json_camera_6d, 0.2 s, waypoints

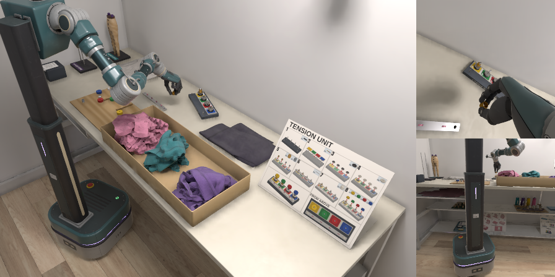R -185 -246 1853, -1 80 59, 94 -19 27, 8, tips 15 34 124, 24 55 125, 6 59 126, -10 43 56, -22 42 51. Base. Camera 1827, 0 -80 -60
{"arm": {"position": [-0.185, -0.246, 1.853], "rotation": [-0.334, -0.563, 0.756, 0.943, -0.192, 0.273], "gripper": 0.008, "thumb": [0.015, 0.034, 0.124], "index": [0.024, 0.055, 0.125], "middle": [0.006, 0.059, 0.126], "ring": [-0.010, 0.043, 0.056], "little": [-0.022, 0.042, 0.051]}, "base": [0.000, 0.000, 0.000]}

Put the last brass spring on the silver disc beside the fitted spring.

{"arm": {"position": [-0.131, -0.258, 1.869], "rotation": [-0.438, -0.534, 0.723, 0.899, -0.261, 0.352], "gripper": 0.000, "thumb": [0.015, 0.046, 0.120], "index": [0.023, 0.051, 0.124], "middle": [0.005, 0.052, 0.123], "ring": [-0.010, 0.043, 0.056], "little": [-0.022, 0.042, 0.051]}, "base": [0.000, 0.000, 0.000]}
